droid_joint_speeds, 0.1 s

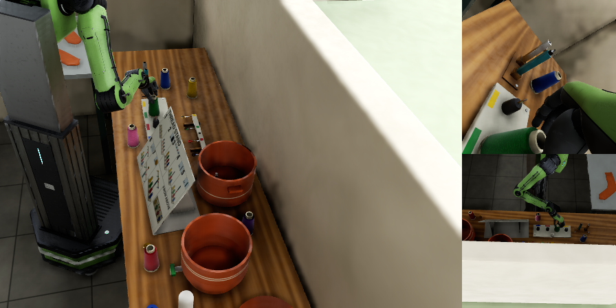R joints -37 25 117 -37 -2, 307 -287 119, 17 -33 -93, 95 32 6, 39, tips 15 17 125, 24 72 125, 6 71 125, -10 43 56. Torso joints 865. Camera -1165 -1005 1316, 71 15 -69, 29 -95 9

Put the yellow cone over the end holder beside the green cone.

[0.50, 0.14, -0.21, -0.31, 0.28, 0.39, 0.001, 0.012, 0.000, 0.000, 0.009, 0.000, 0.000, 0.000, 0.000, 0.000, 0.000, 0.020, 0.000]
